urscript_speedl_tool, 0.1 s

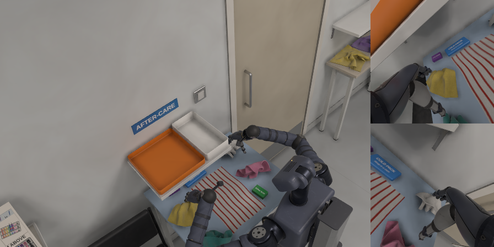R 107 1598 1333, 0 100 0, -70 0 71, 96, tips 15 -12 123, 21 106 124, 4 106 125, -13 107 122, -28 104 102. L -130 1577 953, 0 100 0, 70 0 -71, 96, tips 15 12 123, 21 -106 124, 4 -106 125, -12 -107 122, -28 -104 102. Base. Camera 1763, -9 71 70, 99 13 0

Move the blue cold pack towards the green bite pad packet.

speedl(in_tool([-0.010, 0.000, 0.002, 0.00, 0.00, 0.00]), a=5) # right
rq_move(0) # right
set_thumb([0.000, 0.000, 0.000]) # right
set_index([0.000, 0.000, 0.000]) # right
set_middle([0.000, 0.000, 0.000]) # right
set_ring([0.000, 0.000, 0.000]) # right
set_little([0.000, 0.000, 0.000]) # right
speedl(in_tool([0.009, 0.001, -0.003, 0.00, 0.00, 0.00]), a=5) # left
rq_move(0) # left
set_thumb([0.000, 0.000, 0.000]) # left
set_index([0.000, 0.000, 0.000]) # left
set_middle([0.000, 0.000, 0.000]) # left
set_ring([0.000, 0.000, 0.000]) # left
set_little([0.000, 0.000, 0.000]) # left
set_base([-0.240, 0.003, -0.23])
